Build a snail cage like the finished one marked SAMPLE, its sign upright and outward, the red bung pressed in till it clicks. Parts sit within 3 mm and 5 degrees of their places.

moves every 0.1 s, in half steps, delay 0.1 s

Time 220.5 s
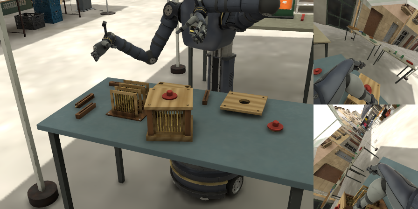C526 R422626683549504413414515452096t515488623i521606624m504606625r487607622l472604602e479666768 L525589607428552454446500584096t515512623i521394624m504394625r487393622l472396602e611561609

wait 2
L496506501504502501500
L490516503511502503500
L483526507521502506500
L478534511528504509500e499508496
L473542514535506513500e503510497
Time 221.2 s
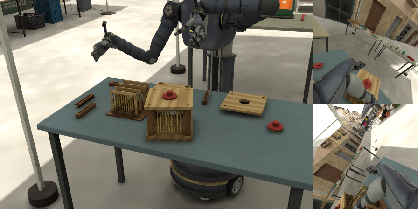C526 R422626683549504413414515452096t515488623i521606624m504606625r487607622l472604602e479666768 L521595609425555463448485584096t515512623i521394624m504394625r487393622l472396602e611563608

L471548521544504514500e503516495
L466554527553502516500e500520494
L462554534560500520500e502522493
L460550541567496524500e504524493
L457544546574492526500e504530491
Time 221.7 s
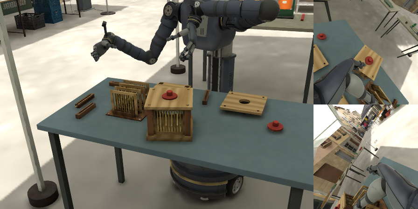C526 R422626683549504413414515452096t515488623i521606624m504606625r487607622l472604602e479666768 L511609618414551492456436563096t515512623i521394624m504394625r487393622l472396602e611569606

L456534548581486528500e504532491
L453522547586480531500e506532492
L452506541591474532500e507530494
L451492531597468532500e509530495
L448480515599464532500e511532495
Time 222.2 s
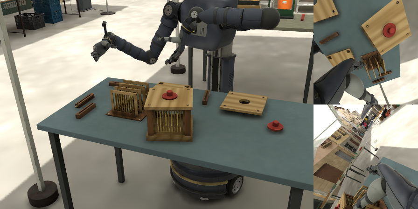C526 R422626683549504413414515452096t515488623i521606624m504606625r487607622l472604602e479666768 L497612630403523502477404483096t515512623i521394624m504394625r487393622l472396602e612577604

L449468496601460531500e511534495
L453460474601456531500e507538496
L458458450599452532500e510538497
L464460427597450532500e512532499
L473464408594450531500e510532499
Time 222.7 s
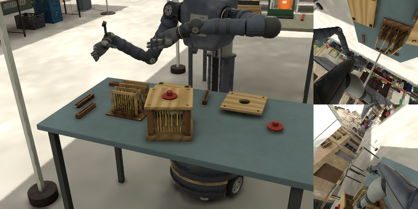C526 R422626683549504413414515452096t515488623i521606624m504606625r487607622l472604602e479666768 L484601619405504470526460412096t515512623i521394624m504394625r487393622l472396602e614586603

L485474392590448530500
L499486382584448530500
L510496378577448530500
L521508379570450527500
L529516385562454526500
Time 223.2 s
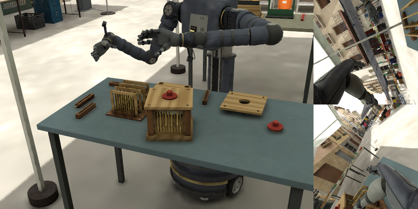C526 R422626683549504413414515452096t515488623i521606624m504606625r487607622l472604602e480665768 L485599586426519435566539436096t515512623i521394624m504394625r487393622l472396602e617593603

L536522394553456524500e509514502
L538524408544460521500e507512502
L536524423537466519500e507514502
L534524438529470514500e502510501
L528518454522476510500e504502501
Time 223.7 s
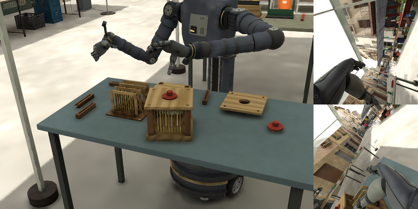C526 R422626683549504413414515452096t515488623i521606624m504606625r487607622l472604602e480665768 L496606561446536424570570484096t515512623i521394624m504394625r487393622l472396602e619597604

L520514469514484506500
L512506484507492504500
L505502494
hold
hold
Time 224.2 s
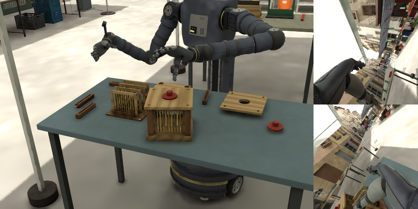C526 R422626683549504413414515452096t515488623i521606624m504606625r487607622l472604602e479666768 L499608557451540423568573495096t515512623i521394624m504394625r487393622l472396602e619598604

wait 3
Rr500498500
Ri501500500m501500500r500475500l501490505
Ri502500500m502500500r501445484l504460505
Ri502500500r502442458l507438483
Rr502465448l506450456
Rr501489468l503479457
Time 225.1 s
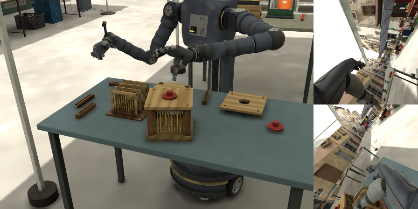C526 R422626683549504413414515452096t515488623i523605624m506606625r489544591l478547596e479666768 L499608557451540423568573495096t515512623i521394624m504394625r487393622l472396602e619598604

Rl500499478
Rr501500498l500501494
R500500500501500502500t500505501i500492501m500495500r500501495l500501496
R501502502504500507500t500512501i500485501m500488500
R503504503510498514500t500513501i500486500m500488500l500500498
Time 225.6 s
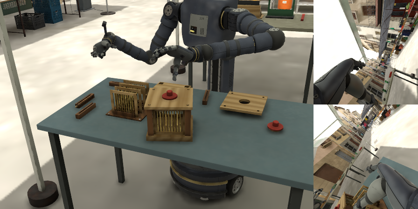C526 R422626683549505413413514452095t515491624i523600625m506603625r490540567l479539561e479666768 L499608557451540423568573495096t515512623i521394624m504394625r487393622l472396602e619598604

R504508505515498523500t500513500i501489500m500488500
R504508505519498528500t500512500i501488500m500488500
R506510505521498529500t500513500i500488500m501488500
R506510505521496529500t500512500i500495500m501488500
R506512505521496529500t500504500i500495500m500495500
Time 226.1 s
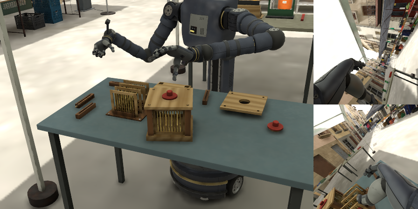C526 R423629685547530417412502452053t515512624i524579625m506582625r490540566l478539560e475662774 L499608557451540423568573495096t515512623i521394624m504394625r487393622l472396602e619598604

R506512505522498531500t500503500i500497500m500495500
R506512507521498529500t500499500i500499500m500499500
R506512507521496529500t500509499i499496500m500494499r500500499l501500499
R506514507521496529500t500502500i500499500m500499500r501500500l501500500
R508516506521496529500t500507499i500496499m500496499r500500499l500500499
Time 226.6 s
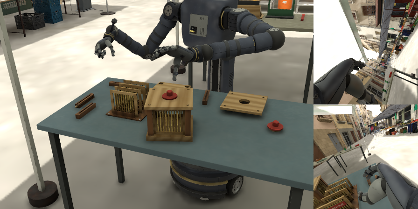C526 R424634687536558427416487448040t515520624i523574625m506574625r490540565l479539559e472659780 L499608557451540423568573495096t515512623i521394624m504394625r487393622l472396602e619598604

R508518506521496529500t500498500i500501500m500501500r500500501l500500501
R508518506521496529500i500502500
R508520506523496529500
R508522506522496527500
R509524508522496527500
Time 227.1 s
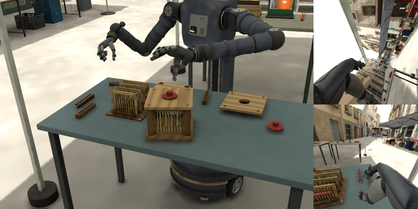C526 R425640689519580443423476441041t515519624i524575625m506575625r490540566l479539560e470656786 L499608557451540423568573495096t515512623i521394624m504394625r487393622l472396602e619598604

R509526510523496529500e502496514
R509530510523496529500
R509534510524494526500
R510538514524494526500
R511542516526494524500
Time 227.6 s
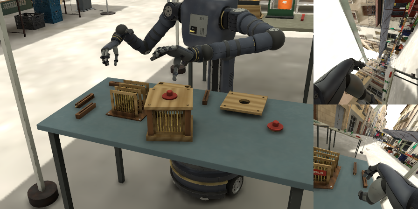C526 R427649693498593463434471431041t515519624i524575625m506575625r490540566l479539560e471654791 L499608557451540423568573495096t515512623i521394624m504394625r487393622l472396602e619598604

R511542516526496524500
R513540515526496524500
R515536516528494523500
R515532516528494523500
R517530516528494523500
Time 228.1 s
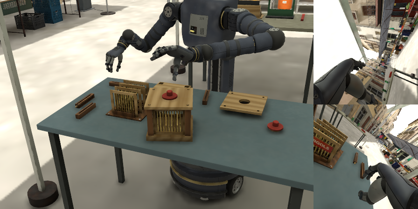C526 R430660698476596486444475421041t515519624i524575625m506575625r490540566l479539560e471653795 L499608557451540423568573495096t515512623i521394624m504394625r487393622l472396602e619598604

R519524515528496523500
R520518517528496523500
R522514517528494523500
R522512517528496523500
R521510515528496523500
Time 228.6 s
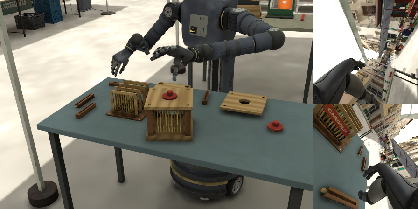C526 R434666704455589510453485413041t515519624i524575625m506575625r490540566l479539560e471652796 L499608557451540423568573495096t515512623i521394624m504394625r487393622l472396602e619598604

R521512515530496523500
R520516517527496521500
R513522517525496520500
R507528517520496517500
R500534513511498509500
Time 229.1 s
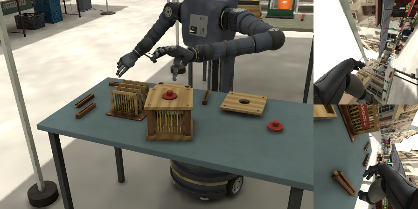C526 R438670709437573528458498409041t515519624i524575625m506575625r490540566l479539560e472653795 L499608557451540423568573495096t515512623i521394624m504394625r487393622l472396602e619598604

R492532509505498503500
R495518504502500501500
R499506502
hold
hold
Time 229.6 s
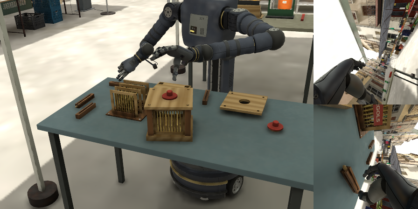C526 R437675711434569530458500409041t515519624i524575625m506575625r490540566l479539560e473653797 L499608557451540423568573495096t515512623i521394624m504394625r487393622l472396602e619598604

R496510501
R490520503
R487530506499498498500
R483538507t500504500i500496500m500496500
R485536506
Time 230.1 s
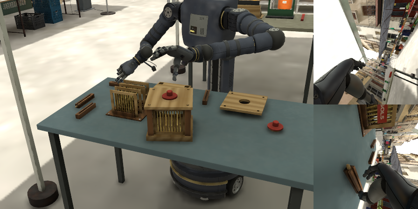C526 R434681711435570530459500409040t515520624i524574625m506574625r490540566l479539560e474652799 L499608557451540423568573495096t515512623i521394624m504394625r487393622l472396602e619598604

R489530505t500504500i500496500m500496500
R491522505t500503500i500496500m500496500
R495516504t500503500i500496500m500496500
Rt500503500i500496500m500496500
Rt500503500i500496500m500496500
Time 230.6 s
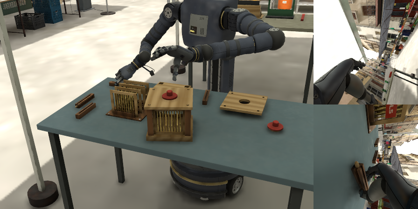C526 R432686712435570529459500409028t515525624i523568625m506567625r490540566l479539560e475652800 L499608557451540423568573495096t515512623i521394624m504394625r487393622l472396602e619598604

Rt500503500i500496500m500496500
R500502500500500500500t500503500i500496500m500496500
Rt499504500i501496500m500496500
R501502502t499499500i501495500m500501500
Ri500497500
Rt500505499i500498499m500497499r500500499l500500499
